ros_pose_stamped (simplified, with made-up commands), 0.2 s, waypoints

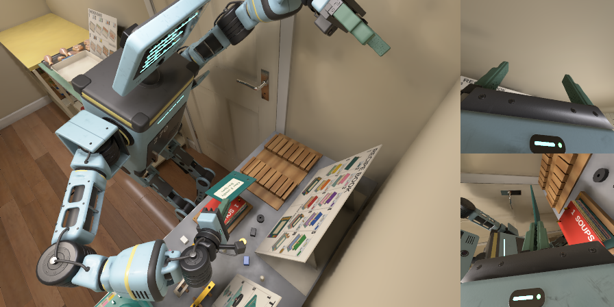R 485 -215 173, -15 94 -31, 30 -26 -92, 3. L 734 3 587, 77 -54 -34, -32 -78 54, 110. Base. Camera 711 -472 811, -36 53 -77, 89 44 -12
right_pose: {position: {x: 0.4850, y: -0.2150, z: 0.1729}, orientation: {x: -0.792, y: -0.165, z: -0.031, w: 0.587}}
right_gripper: {position: 0.0029}
left_pose: {position: {x: 0.7342, y: 0.0032, z: 0.5868}, orientation: {x: 0.818, y: -0.003, z: 0.472, w: 0.330}}
left_gripper: {position: 0.1100}
base: {forward: 0.0000, left: 0.0000, turn_left: 0.000}

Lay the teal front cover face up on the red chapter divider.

right_pose: {position: {x: 0.4693, y: -0.2410, z: 0.1413}, orientation: {x: -0.783, y: -0.115, z: 0.025, w: 0.611}}
right_gripper: {position: 0.0004}
left_pose: {position: {x: 0.7341, y: 0.0032, z: 0.5869}, orientation: {x: 0.819, y: -0.002, z: 0.471, w: 0.329}}
base: {forward: -0.0004, left: 0.0003, turn_left: 0.000}
